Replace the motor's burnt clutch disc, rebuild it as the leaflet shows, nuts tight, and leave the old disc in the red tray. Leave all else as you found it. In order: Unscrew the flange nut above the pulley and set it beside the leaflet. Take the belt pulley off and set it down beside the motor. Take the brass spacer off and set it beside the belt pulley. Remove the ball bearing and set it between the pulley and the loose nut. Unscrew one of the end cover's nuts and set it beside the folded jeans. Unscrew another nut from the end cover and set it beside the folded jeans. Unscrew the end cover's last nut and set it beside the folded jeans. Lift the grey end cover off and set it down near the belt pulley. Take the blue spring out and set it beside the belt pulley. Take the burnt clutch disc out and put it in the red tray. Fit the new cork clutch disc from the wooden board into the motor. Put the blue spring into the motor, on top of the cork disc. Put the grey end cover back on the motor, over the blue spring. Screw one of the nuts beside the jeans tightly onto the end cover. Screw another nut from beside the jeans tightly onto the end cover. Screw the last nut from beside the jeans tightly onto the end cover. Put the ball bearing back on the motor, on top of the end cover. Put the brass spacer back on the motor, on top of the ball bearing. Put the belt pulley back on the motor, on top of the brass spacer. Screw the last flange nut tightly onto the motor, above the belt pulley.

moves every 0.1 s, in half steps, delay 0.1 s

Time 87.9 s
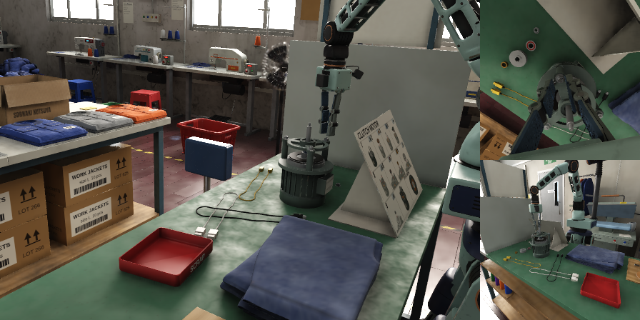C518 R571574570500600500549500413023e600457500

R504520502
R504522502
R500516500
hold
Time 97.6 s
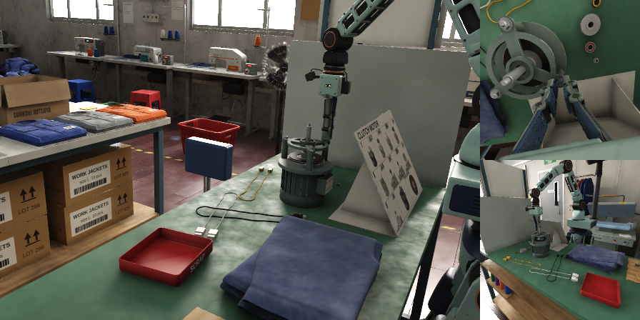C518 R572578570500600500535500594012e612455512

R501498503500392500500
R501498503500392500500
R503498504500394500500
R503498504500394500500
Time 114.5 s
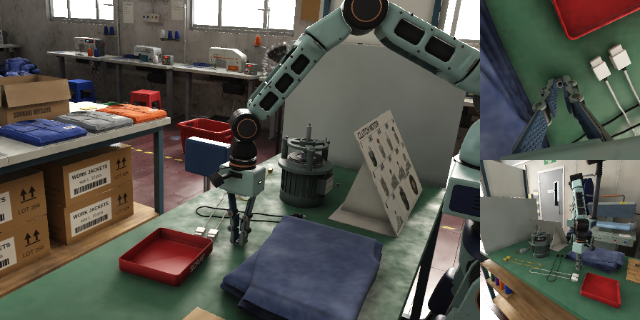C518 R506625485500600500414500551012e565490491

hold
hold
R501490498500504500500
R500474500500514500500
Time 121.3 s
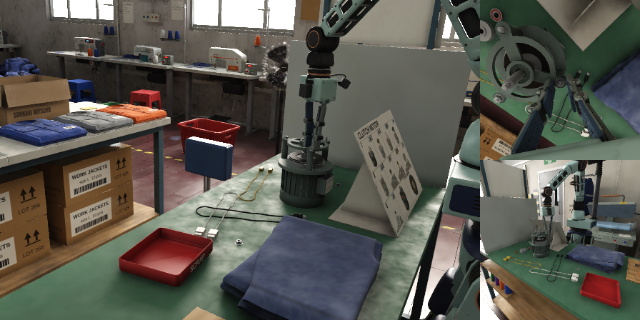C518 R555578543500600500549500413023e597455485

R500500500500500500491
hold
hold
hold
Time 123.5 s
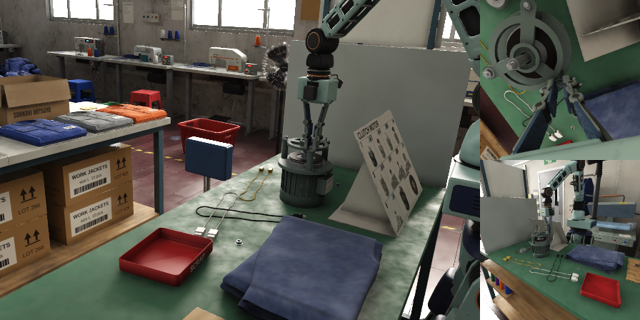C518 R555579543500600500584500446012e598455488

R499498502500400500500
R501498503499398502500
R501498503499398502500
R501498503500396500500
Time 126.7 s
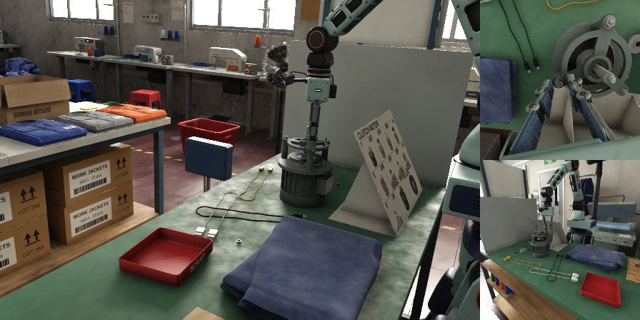C518 R556578543500600500524500597028e608452499

R500502500500610500500
R500500500500610500500
R498500499499612502500
R500500500499610502500
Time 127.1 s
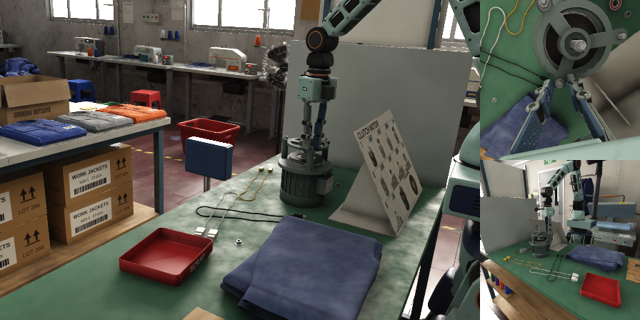C518 R555578543500600500588500548028e605453495

R500500500500610500500
R501500498500612500500
R501500498500610500500e477508474
R500500500498610499500
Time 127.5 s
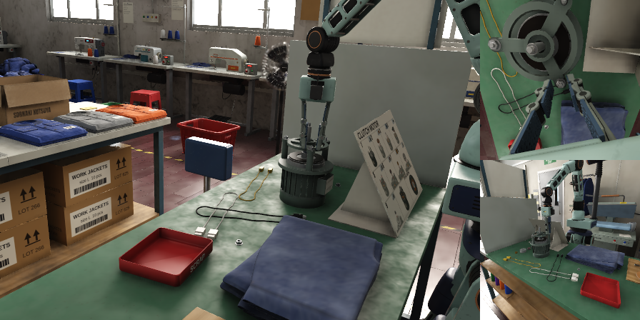C518 R555578543500600500595500468028e602453491

R498500499498612499500
R500502500500610500500
R500502500501610498500
R501502498501612498500
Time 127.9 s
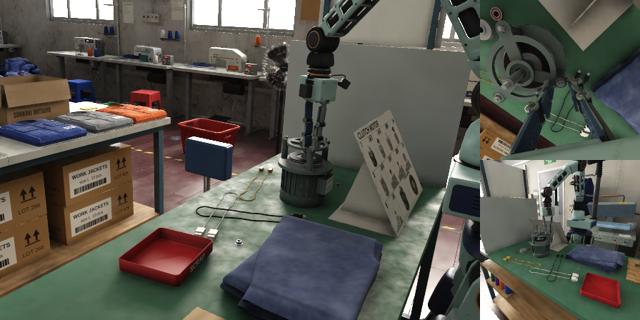C518 R555578543500600500540500408028e597455486

R498500499500612500500
R500500500500602500472
R502500501500566500500
R500500500500524500500
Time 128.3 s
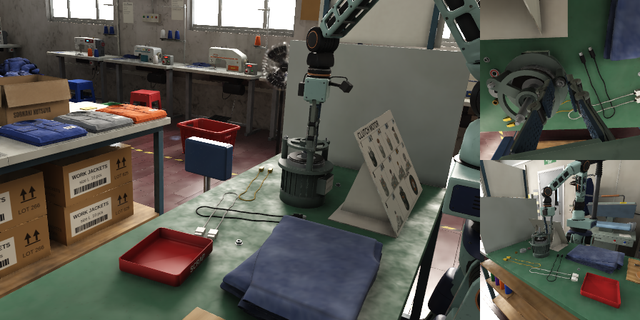C518 R555578543500600500464500407020e592458480

R500500500
hold
hold
R501500503500454500500
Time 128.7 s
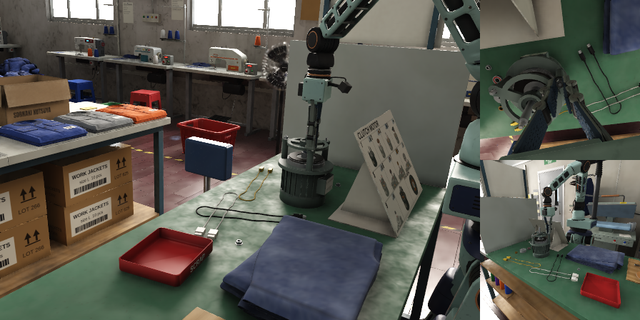C518 R555578543500600500460500408012e591458479

R501500503500410500500
R501498503502394501500
R501498503502394501500
R501498503500394500500
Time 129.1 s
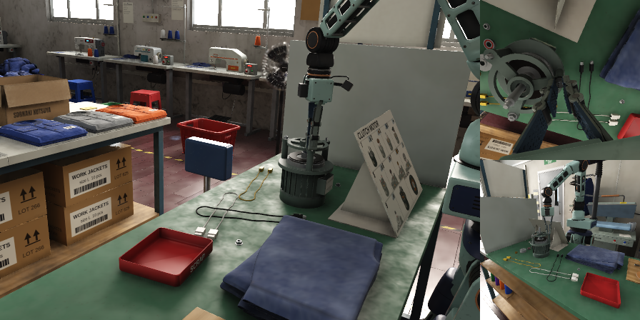C518 R555578543500600500522500402012e595456483

R501498503500392500500
R501498503500392500500
R501498503500394500500
R501498503499392502500
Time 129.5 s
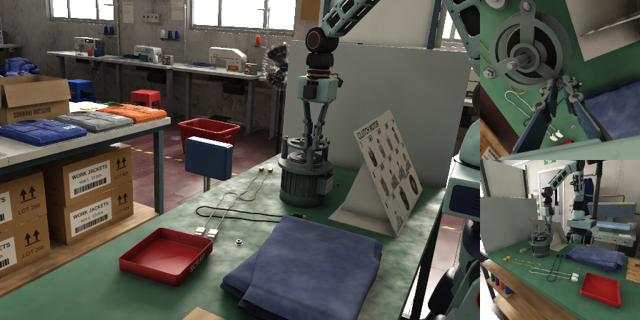C518 R555578543500600500585500448012e599454488

R501498503499392502500
R501498503500392500500
R501498503500392500500
R500498504500394500500
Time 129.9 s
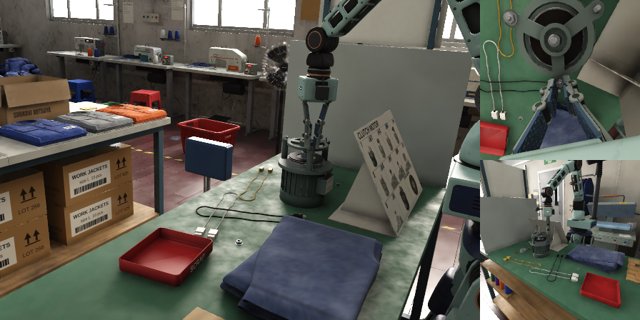C518 R555578543500600500597500526012e603453493

R500498504500394500500
R500498504502394501500
R500498504502392501500
R500496504500392500500
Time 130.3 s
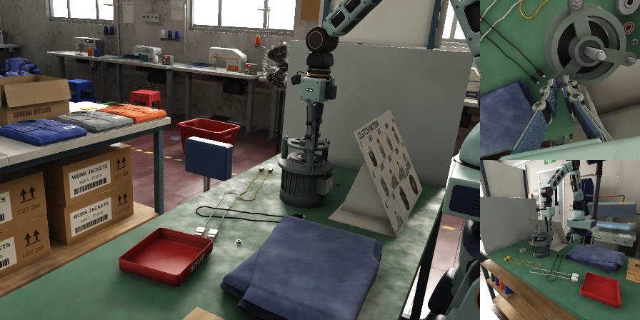C518 R555578543500600500549500587012e606452497

R500496504500392500500
R500496504500392500500
R500496504502392501500
R500496504500392500500
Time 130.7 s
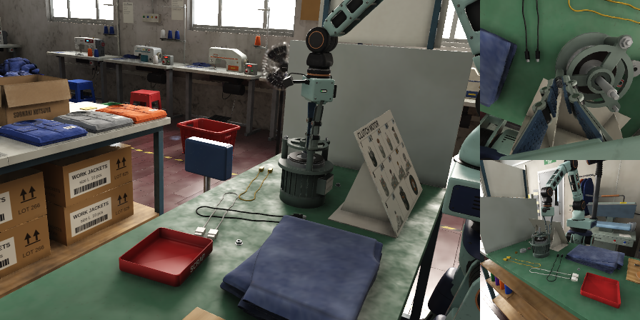C518 R555578543501600500471500596012e609452501

R500496504500394500500
R500496504500394500500
R500496504500394500500
R500496504500392500500
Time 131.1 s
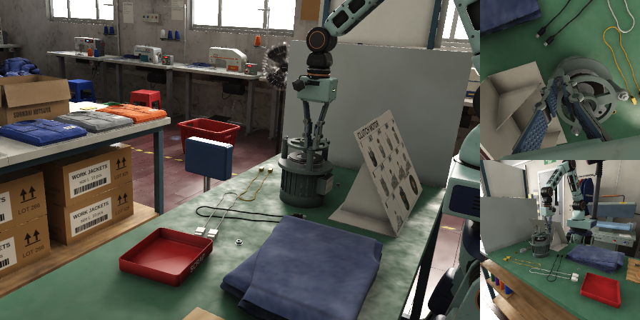C518 R555578543501600500411501546012e612452505

R500496504500398500500
R500496504502438501500
R500494504502482501516
R500494504500522500500e496496489
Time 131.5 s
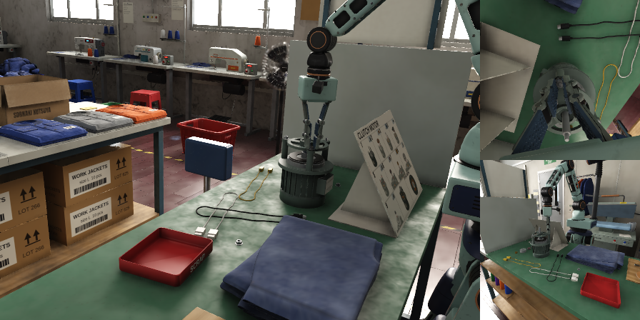C518 R555578543500600500401500489012e614452508

R500494504499552502500
R501500498500580500500
R501502498500600500500
R500500500500608500500
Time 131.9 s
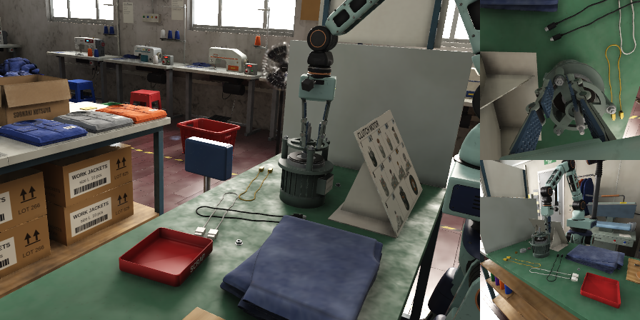C518 R556577543500600500406500534028e613452506

R500500500500612500500
R500500500500610500500
R500500500500610500500
R500500500500612500500
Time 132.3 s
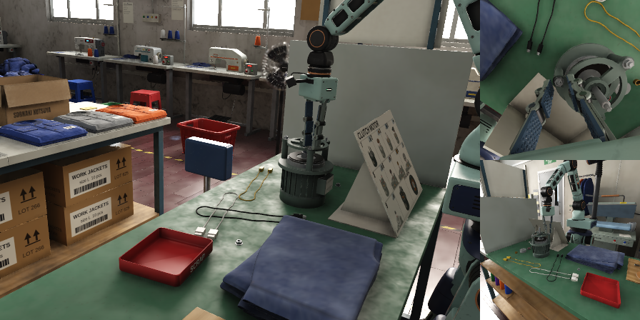C518 R556577543500600500461500592028e611452502

R500502500500612500500
R499502497500612500500
R501500498500610500500
R500500500500610500500
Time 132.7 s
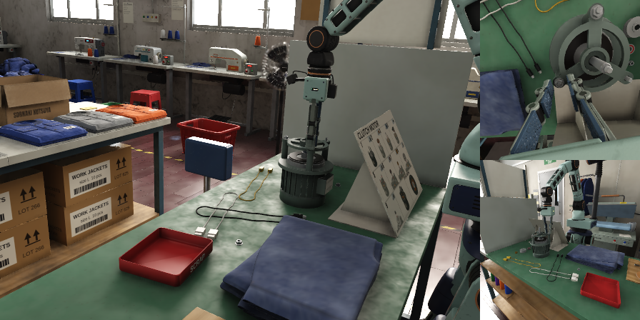C518 R555577543500600500543500590028e608452498

R500500500500612500500
R500500500500612500500
R500500500500610500500e480506477
R500502500500610500500
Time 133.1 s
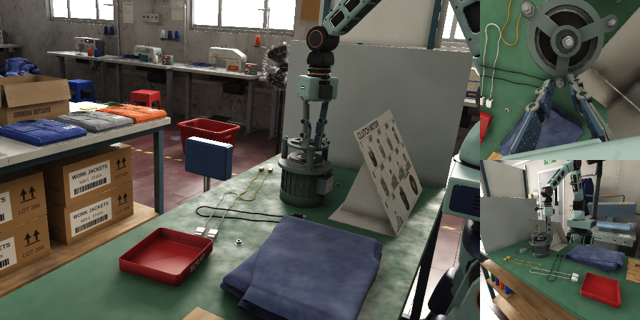C518 R556577543500600500596500529028e605452494

R498502499500610500500
R501500498498610499500
R500500500500612500500
R500500500500610500500
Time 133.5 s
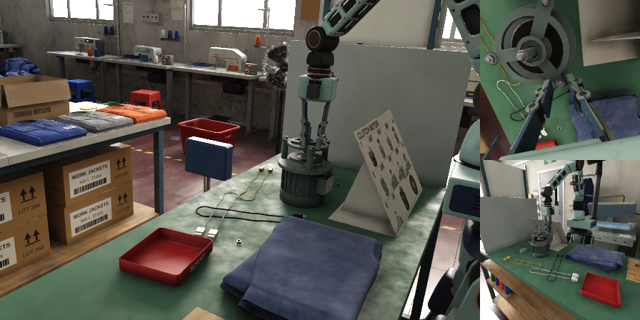C518 R556577543500600500586500449028e601454490

R500502500500610500500
R500500500500612500500
R501500498500612500500
R501502498500612500500e471516468
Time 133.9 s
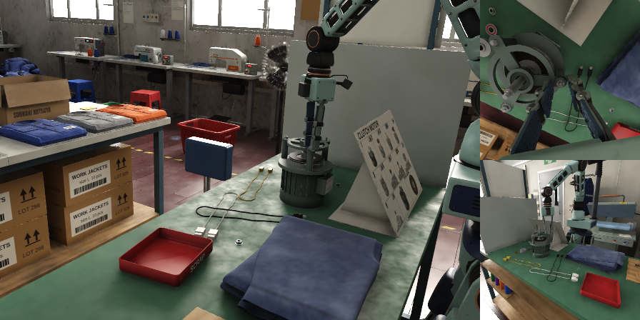C518 R555577543500600500519500402028e597455485

R500502500500602500472
R500500500501564498500
R502500501501524498500
R499500502500504500500
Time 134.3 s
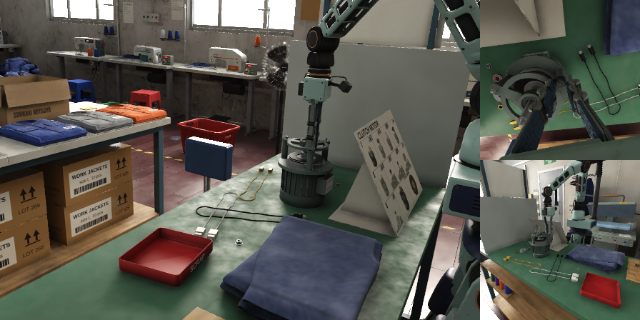C518 R556577543500600501461501408016e592458479

hold
hold
hold
hold
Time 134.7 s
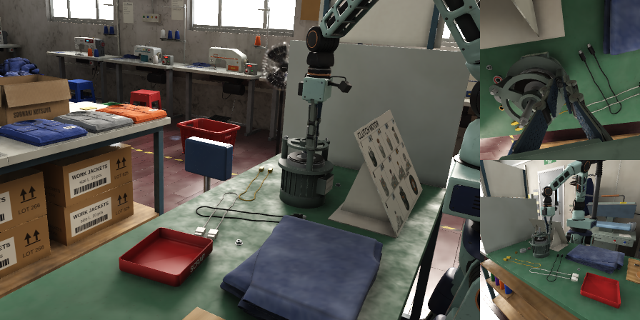C518 R555578543500600500460500408012e591458479

R499500502500454500500
R499500502500410500500
R499500502500394500500
R499500502500392500500
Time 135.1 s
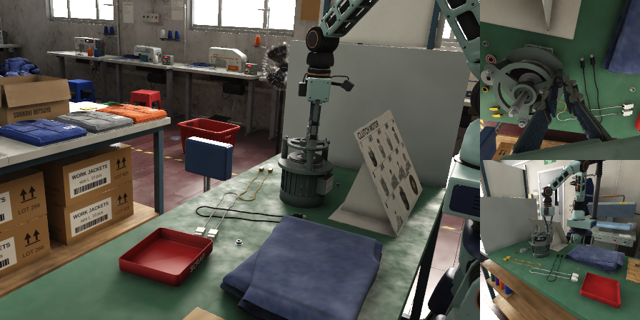C518 R555578543500600500501500400012e593457481

R499500502499392502500
R499500502499392502500
R499498502500392500500
R499498502500394500500
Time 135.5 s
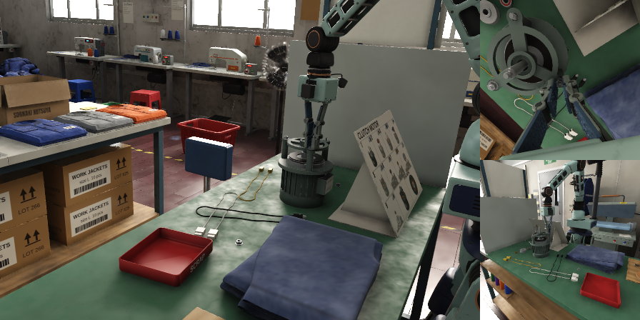C518 R555578543500600500573500432012e598454487

R501498503500392500500
R501498503499394502500
R501498503500394500500
R501498503500392500500
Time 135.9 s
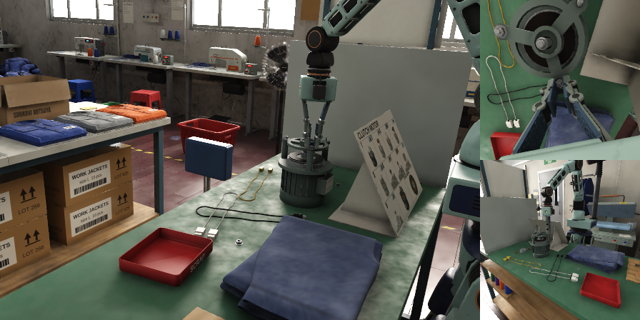C518 R555578543500600500600500506012e602453492

R501498503500394500500
R501498503500392500500
R501498503500392500500
R501498503500392500500
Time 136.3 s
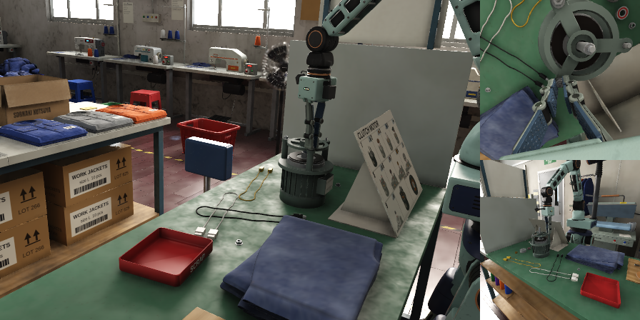C518 R555578543500600500565500576012e606452496

R501498503500392500500
R501498503500394500500
R500498504500394500500
R500498504500394500500
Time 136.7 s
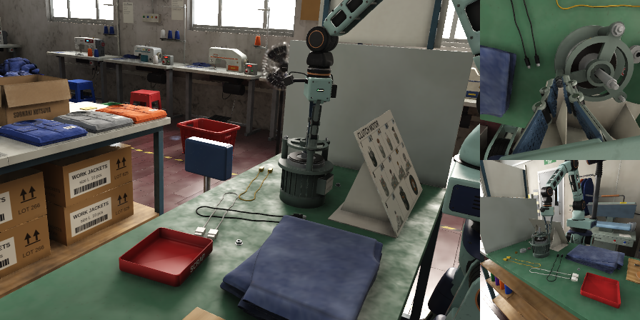C518 R555578543500600500490500600012e609452500

R500498504500392500500
R502498505500392500500
R502498505502394501500
R502498505502394501500
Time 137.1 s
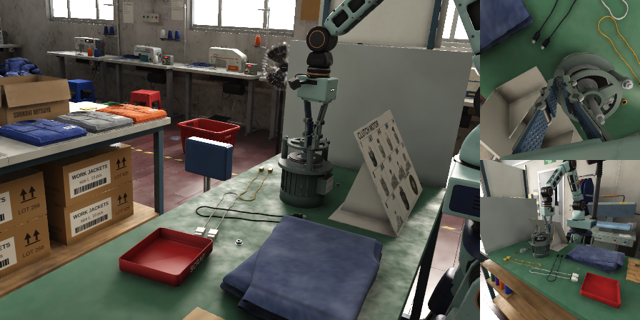C518 R555578543500600500422500562012e611452504

R502498505500392500500
R502498505500402500500
R502496505502438501500
R500496504502482501516
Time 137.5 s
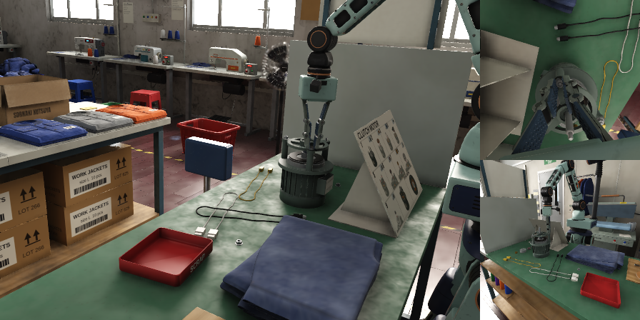C518 R555578543500600500400500493012e614452508

R500496504500522500500
R502498501500552500500
R500500500500580500500
R501500498500600500500
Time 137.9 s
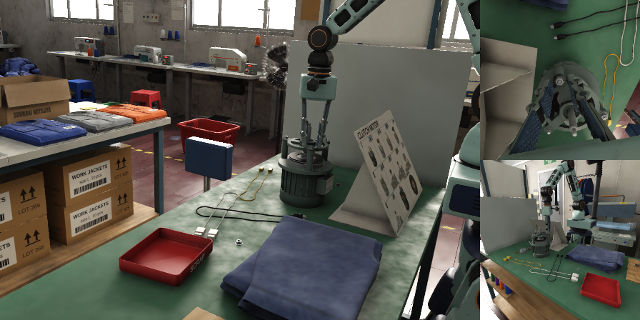C518 R556577543500600500401500515028e614452507

R500500500500610500500
R500500500500612500500e481500475
R498500499500610500500
R499500497500612500500
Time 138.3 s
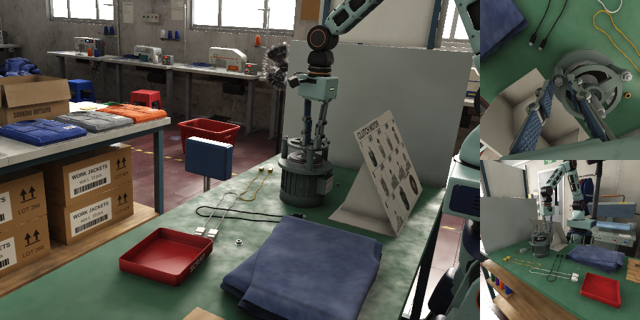C518 R556577543500600500443500582028e611452503

R500502500500612500500
R502502501500610500500
R500500500500610500500
R501500498500610500500
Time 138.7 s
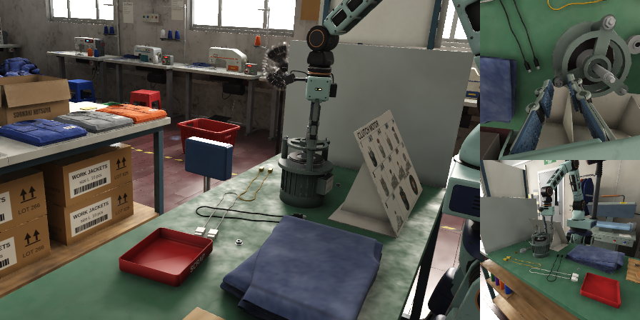C518 R556577543500600500523500597028e608452499

R500500500500612500500
R500502500500610500500
R500500500500610500500
R501500498500612500500
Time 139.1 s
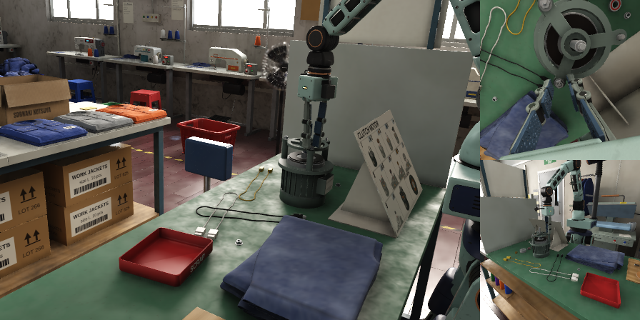C518 R555577543500600500587500549028e605452495

R500500500500612500500
R500502500500612500500
R500502500500610500500
R500500500500610500500
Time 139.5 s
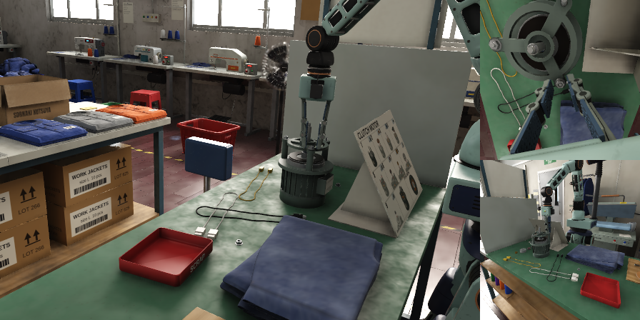C518 R556577543500600500595500468028e602453491

R498500499500612500500e477508474
R498500499500610500500
R501502498500610500500
R502500501500612500500
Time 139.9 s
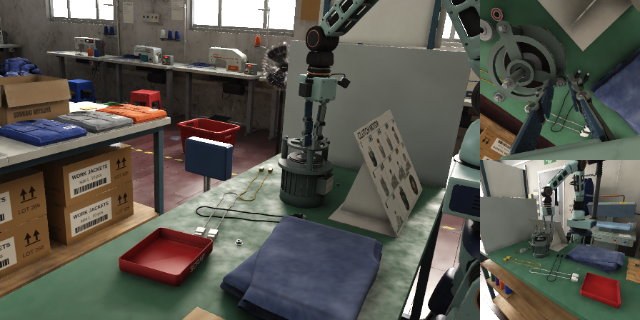C518 R555577543500600500540500408028e598455486

R500500500500610500500
R498500499500602500472
R501502498501564498500
R500502500500524500500
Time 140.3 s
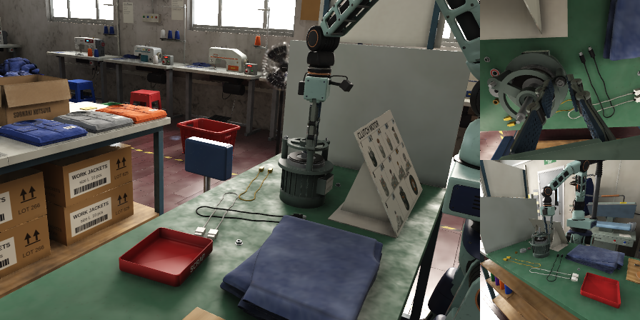C518 R555577543500600500464500407023e593457481

R499500502500504500500
hold
hold
hold
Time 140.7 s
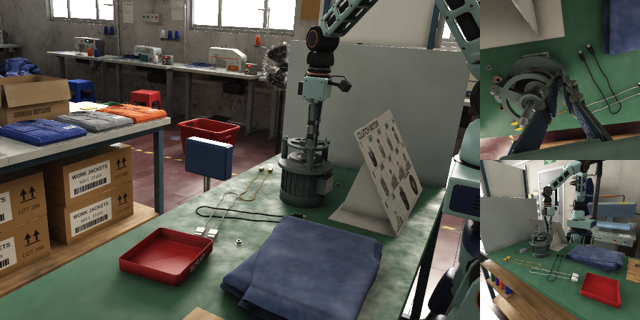C518 R555577543500600500460500408012e592458480

hold
R499500502500456500500
R499500502500414500500
R501500503500398500500
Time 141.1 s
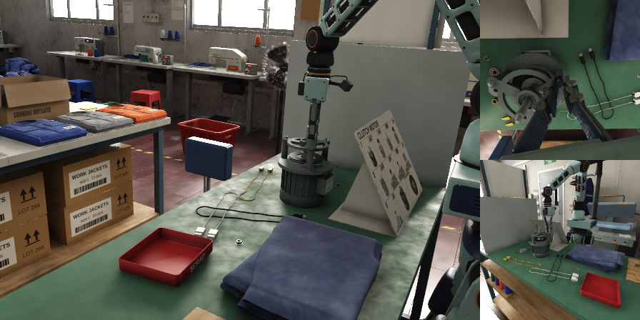C518 R555577543500600500481500402012e593457481

R501500503501396503500
R501498503499396502500
R499498502500396500500
R499498502500398500500
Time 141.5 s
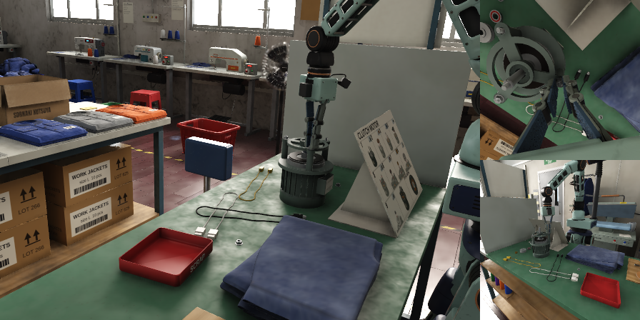C518 R555577543500600500555500417012e598455486

R501498503500398500500
R501498503500396500500
R501498503499398502500
R501498503499398502500
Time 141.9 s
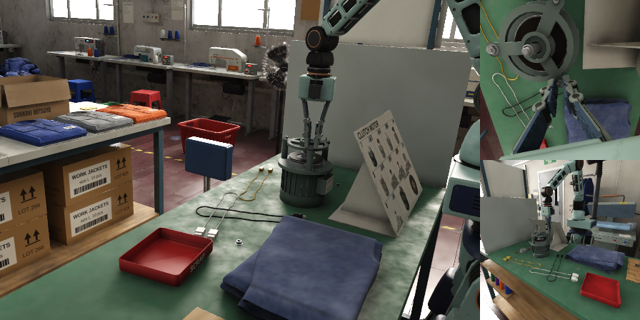C518 R555577543500600500598500479012e602453491

R501498503500398500500
R501498503502398501500
R501498503502398501500
R501498503500398500500
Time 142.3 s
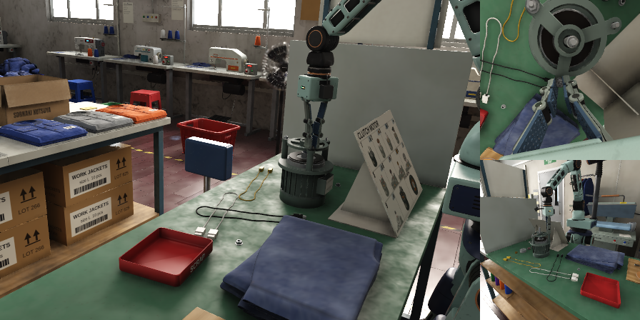C518 R555577543500600500585500552012e605452495

R501498503500396500500
R501498503500396500500
R500498504500398500500
R500498504500396500500
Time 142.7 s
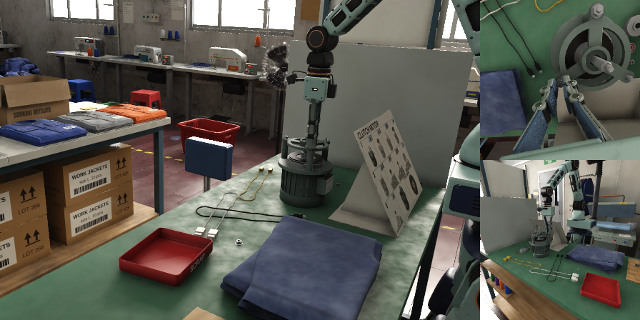C518 R555577543500600500524500597012e608452499

R500498504502396501500
R500498504502398501500
R500498504500398500500
R500498504500396500500
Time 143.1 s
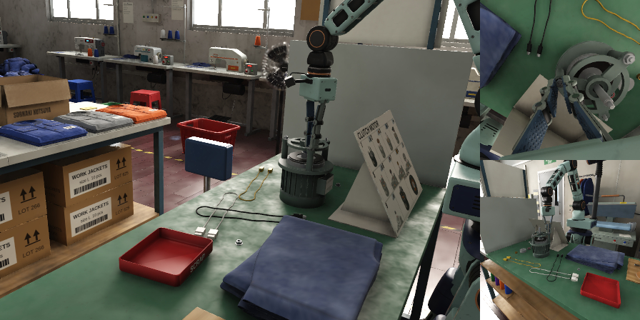C518 R555577543500600500450500586012e611452502

R500498504502398501500e509500509
R500498504502396501500
R500498504502402501500
R500496504500424500500
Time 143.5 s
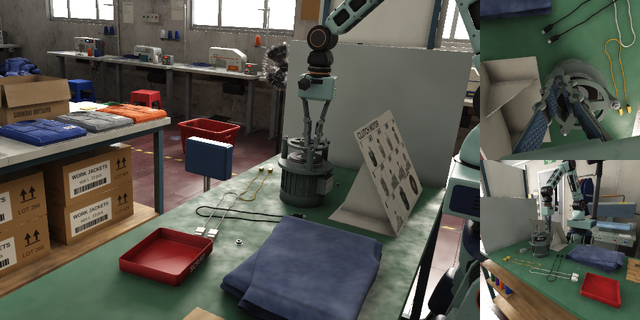C518 R555577543500600500404500527012e613452505

R500494504500452500500
R501494503502476501500
hold
hold
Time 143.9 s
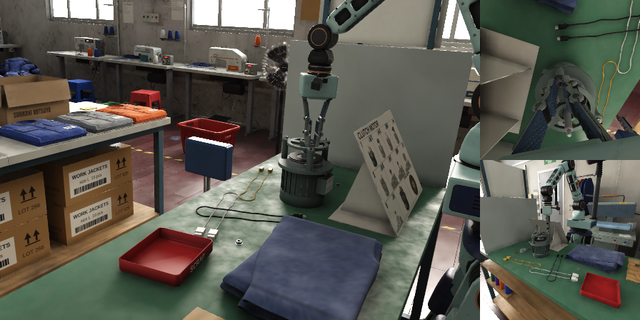C518 R555576543499600500400499495012e615452507

R500500504501502498500
hold
hold
R501492503
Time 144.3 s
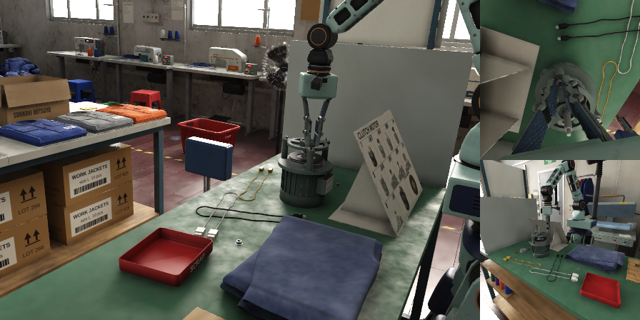C518 R555576543500600500400500495012e615452507

R497482501
R485470481500510500500
R466466459500516500500
R446484441500518500500
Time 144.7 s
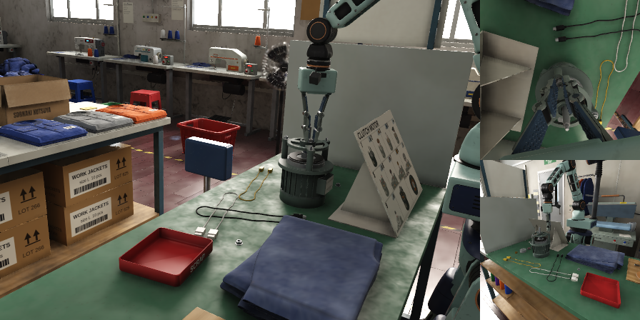C518 R553571541500600500400500500012e616451505

R436516429498520499500
R435544431498520499500
R441556434500518500500
R444560437499518502500
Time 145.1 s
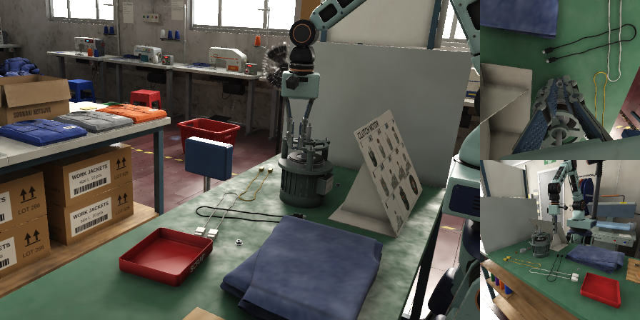C518 R540576526501600500401501514012e608453502

R444562437499518502500
R443564439501516503500
R443562439501516503500
R444562437499518502500
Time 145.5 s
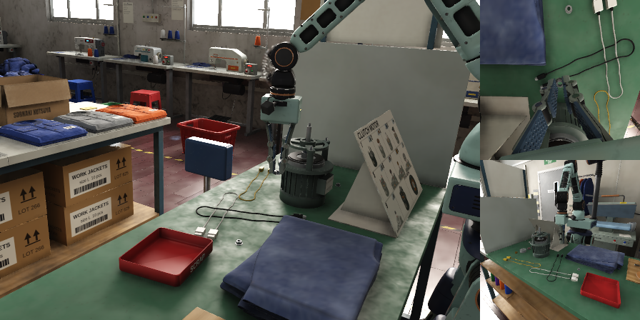C518 R528590513501600500404501526012e594460500

R444564437499518502500
R445564438499518502500
R448568442501518503500
R462580459501518503500
